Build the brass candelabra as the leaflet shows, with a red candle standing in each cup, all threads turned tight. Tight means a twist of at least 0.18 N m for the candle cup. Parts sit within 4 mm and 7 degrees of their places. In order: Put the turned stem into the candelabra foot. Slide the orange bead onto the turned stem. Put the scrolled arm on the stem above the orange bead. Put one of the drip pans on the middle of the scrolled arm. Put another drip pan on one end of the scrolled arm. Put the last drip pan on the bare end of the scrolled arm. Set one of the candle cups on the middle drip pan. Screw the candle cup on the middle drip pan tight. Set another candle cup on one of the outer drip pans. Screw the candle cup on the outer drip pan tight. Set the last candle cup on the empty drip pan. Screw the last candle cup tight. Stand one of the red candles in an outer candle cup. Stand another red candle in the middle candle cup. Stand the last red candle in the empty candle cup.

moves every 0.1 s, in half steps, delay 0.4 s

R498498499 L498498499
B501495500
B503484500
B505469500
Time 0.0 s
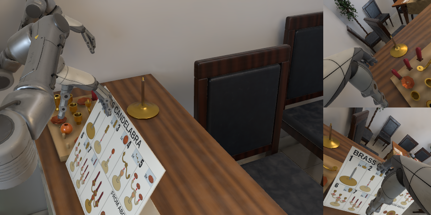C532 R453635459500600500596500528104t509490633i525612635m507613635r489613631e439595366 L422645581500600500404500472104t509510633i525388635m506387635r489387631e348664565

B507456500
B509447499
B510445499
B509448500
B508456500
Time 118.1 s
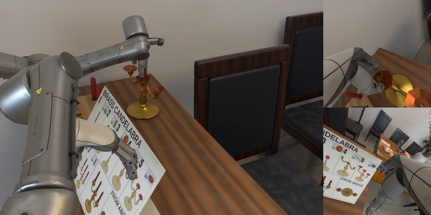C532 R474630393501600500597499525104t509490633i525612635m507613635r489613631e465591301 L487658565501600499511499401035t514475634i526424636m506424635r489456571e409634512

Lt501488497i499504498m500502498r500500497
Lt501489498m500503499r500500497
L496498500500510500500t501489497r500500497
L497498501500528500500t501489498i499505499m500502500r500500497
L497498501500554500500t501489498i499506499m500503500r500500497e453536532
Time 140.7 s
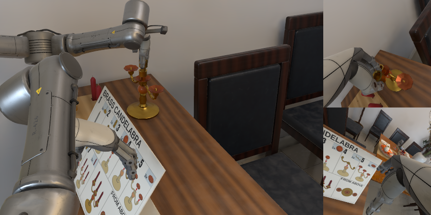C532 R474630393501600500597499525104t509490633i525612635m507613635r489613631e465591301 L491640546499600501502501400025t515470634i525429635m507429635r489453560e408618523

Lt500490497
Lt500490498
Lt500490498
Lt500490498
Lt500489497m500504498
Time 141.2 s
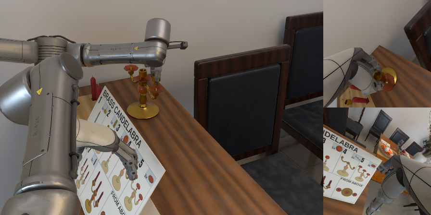C532 R474630393501600500597499525104t509490633i525612635m507613635r489613631e465591301 L501651543499600501515501401025t515470634i525429635m507429635r489453560e418619513

L496498500t500489497
Lt500490497
Lt499490498m500504499
Lt499490498
Lt499490498
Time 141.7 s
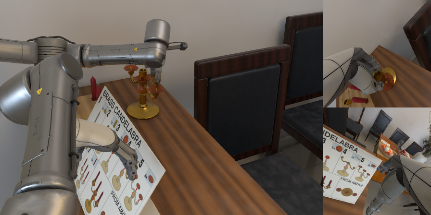C532 R474630393501600500597499525104t509490633i525612635m507613635r489613631e465591301 L501652543499600501514501401025t515470634i525429635m507429635r489453560e417619513

Lt499490497
L497500501t499490497
L497506501t499490497
L498508499498498499500t499490497
L498508499t499490498
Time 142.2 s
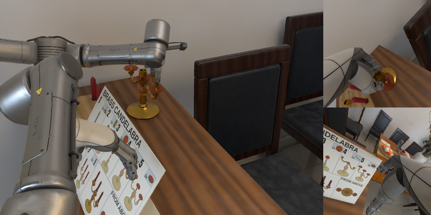C532 R474630393501600500597499525104t509490633i525612635m507613635r489613631e465591301 L501652543499600501514501401025t515470634i525429635m507429635r489453560e417619513

L498508499499500497500t499490498
L497510498t499490498
L497508498t499490497
L497506498t499490497
L497504501t499490497
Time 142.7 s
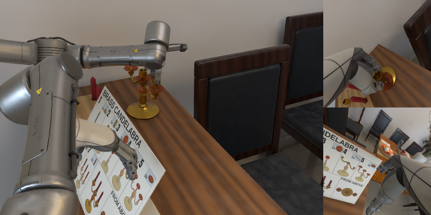C532 R474630393501600500597499525104t509490633i525612635m507613635r489613631e465591301 L501654543499600500515500401025t515470633i525429635m507429635r489453560e417620513

Lt499489498
Lt499489498
Lt499489498
L498500499500502500500t499489498
L498500499500518500500t499489497
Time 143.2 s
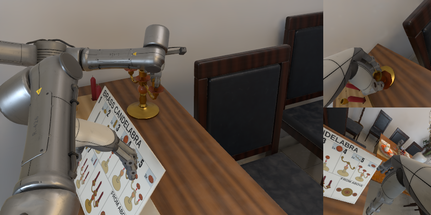C532 R474630393501600500597499525104t509490633i525612635m507613635r489613631e465591301 L501656543500600500515500401025t515470634i525429635m507430635r489453560e417622513

L497500501500540500500t499489497
L497500501500568500500t499489497
L499500502498592499500t499489498e425504568
L497500501498604499500t499489498
L497500501498608499500t499489497i500504499
L497500501498610499500t499489497
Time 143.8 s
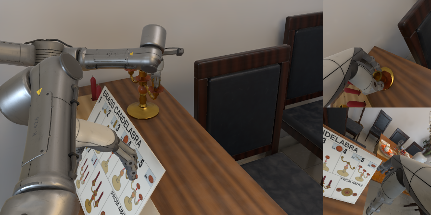C532 R474630393501600501597499525104t509490633i525612635m507613635r489613631e465591301 L501656543500600501501501400025t515470634i525429635m507430635r489453560e413623516

L497500501498610499500t499489497
L498500499498608499500t499489497
L499500502498608499500t499489497
L499500502498608499500t499489498
L499500502498606499500t499489498
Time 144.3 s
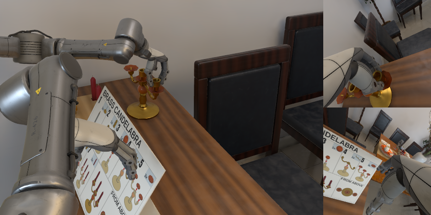C532 R474630393501600501597499525104t509490633i525612635m507613635r489613631e465591301 L501656543499600500420500440025t515470634i526430635m507430635r489453560e393621533

L500500500498590499500t499489497
L501500498498568499500t499491498m500503499
L498500499498540499500t500496499i500502500m500501500
L498500499t500499500i500499500m500499500
L498500499500486500500t500501500
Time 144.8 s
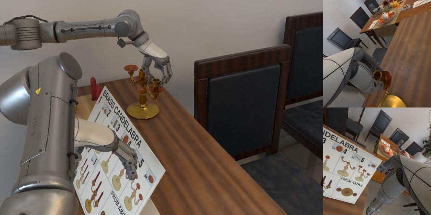C532 R474630393501600500597499525104t509490633i525612635m507613635r489613631e465591301 L501656543499600501406499534024t515470634i526429635m507429635r489453560e393611537

L498500499500462500500i500499500m500499500
L497500501500434500500t500501500i500499500m500499500
L497498498500410500500t500502500i500498500m500497500
L496496495501398498500t500503500i500497500
L497496493501396498500t500502500
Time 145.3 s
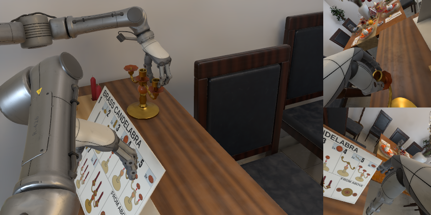C532 R474630393501600500597499525104t509490633i525612635m507613635r489613631e465591301 L501657544500600500419500559027t515471634i526428635m507429635r489453560e399609534

L500498496501394498500m500499500r500502504
L502500497501392498500i499500500m500499500r500501505
L500498496501390498500r500501506e560526455
L499496497502390501500r500501506
L498496499503392502500
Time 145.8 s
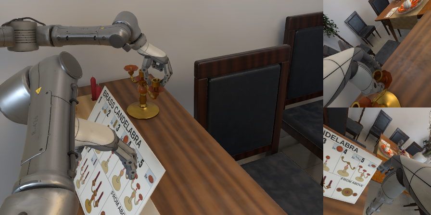C532 R474630393501600500597499525104t509490633i525612635m507613635r489613631e465591301 L501657544499600500401499483033t515474634i526425636m507426635r489453560e388615538

L499496497503392502500i500501500r500502505
L498498496502404501500i500504500m500503500r500501503
L496498495503428502500i500505500m500504500
L495498497502456504500i500505500m500504500
Lt500498500i500501500m500499500
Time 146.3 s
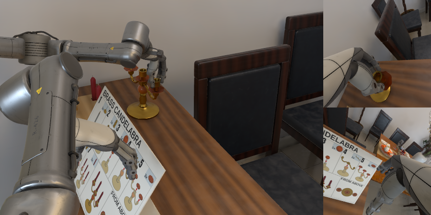C532 R474630393501600500597499525104t509490633i525612635m507613635r489613631e465591301 L501657544501600499462499407034t514475634i525425636m507425635r489455569e402622526

L496496500500508500500t501493499i500502499m500501499r500500499e500496504
L497496501500532500500t501489498i499504499m500504499r500500497e475500527
L498498499500562500500t501487497i499506498m500506498
L497498501500588500500t501488497m500504499r500500497
L497498501500602500500t501488498i500506499m500504499r500500497e419498569
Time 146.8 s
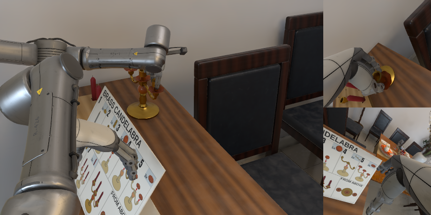C532 R474630393501600500597499525104t509490633i525612635m507613635r489613631e465591301 L501657544500600500517500402029t514474634i525430636m507428635r489456571e417621513

L497498501500606500500t501488497r500500497
L497498501498606499500t501488497r500500497
L497500501498608499500t501488497r500499497
L497498501498608499500t501488497r500499497
L497498501498606499500t501488498r500499497
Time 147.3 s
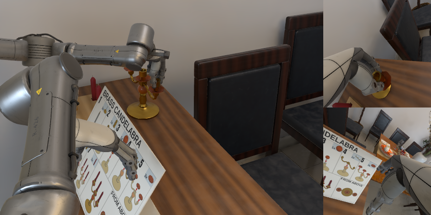C532 R474630393501600501597499525104t509490633i525612635m507613635r489613631e465591301 L502657543500600500458500409025t515472634i525431635m507430634r489456567e402622527

L499498502498606499500t501488497r500499497
L498500503498606499500t501488497
L499498502498592499500t501488497r500499499
L500498500498570499500t501489497r500499499
L500498500498544499500t500495499i499502499m500502499
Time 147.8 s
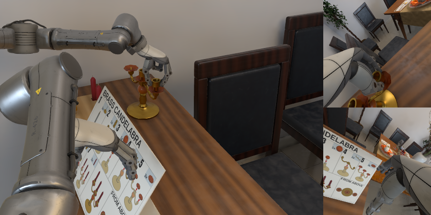C532 R474630393501600500597499525104t509490633i525612635m507613635r489613631e465591301 L501657543499600501401499486025t515472634i526431635m507430635r489455563e388615538

L500498500498520499500t500499500i500499500m500499500r500501500
L499498502500494500500t500501500r500501501
L499498502500468500500m500499500
L497498501500440500500t500501500i500499500m500499500
L497496498500416500500t500501500m500498500
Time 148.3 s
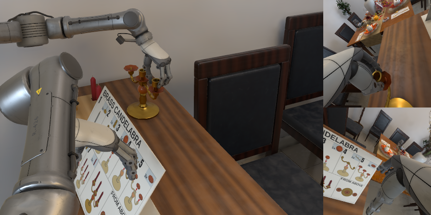C532 R474630393501600500597499525104t509490633i525612635m507613635r489613631e465591301 L501657543500600500416500555026t515472634i526431635m507430634r489454560e398608535

L496496495501402498500t500502500i500497500m500497500
L498498496501396498500
L499500497501394498500t500501500r500500501
L502500497501394498500i499498500r500501505
L499498497500394500500t500499500m500499501r500502507
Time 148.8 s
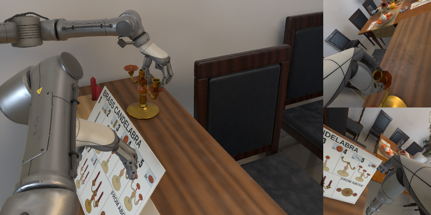C532 R474630393501600500597499525104t509490633i525612635m507613635r489613631e465591301 L501657544499600500402499519030t515474634i526428636m507428634r489455561e390610539

L497498498502392501500r500501506e576520445
L497498498502392501500r500501504
L497498498502394501500
L498498496501406503500i500505500m500504500r500500503
L498498496502426504500i500506500m500505500
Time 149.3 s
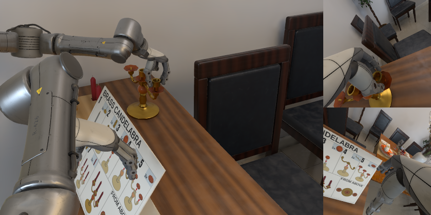C532 R474630393501600500597499525104t509490633i525612635m507613635r489613631e465591301 L501657544501600499429500430034t514475634i526425636m507425635r489456565e394619534

L496498495502454504500m500505500
L495498497501480503500t500495499i500502499m500501499
L494498498499506502500t501490499i500503499m500503499r500500498e503492502
L496498500499532502500t501486497i499505498m499505497r500500497e479498525
L497498501500558500500t501489498r500500497
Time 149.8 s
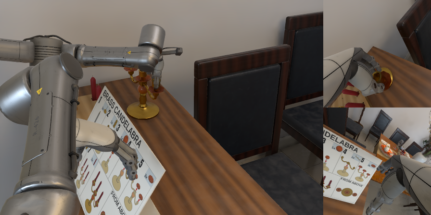C532 R474630393501600500597499525104t509490633i525612635m507613635r489613631e465591301 L502657544501600500509500400031t514475634i525428636m507428635r489457571e414620517

L497498501500584500500t501488497i499506498m500506498r500500497
L497498501500602500500t501489498r500500497e419496569
L497498501500606500500t500488498i500505499r500500497
L497498501498608499500t500488497r500499497
L497498501498608499500t500488497r500499497
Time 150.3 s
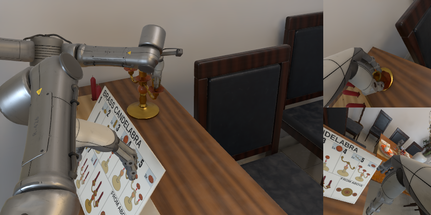C532 R474630393501600501597499525104t509490633i525612635m507613635r489613631e465591301 L502657543500600500495500400025t515471634i525431635m506429635r489456569e411620520

L497498501498606499500t500488497r500499497
L497498501498606499500t500488497r500499497
L497498501498606499500t500488497
L499498502498604499500t500488497r500499498
L499498502497592498500t500489497r500499499
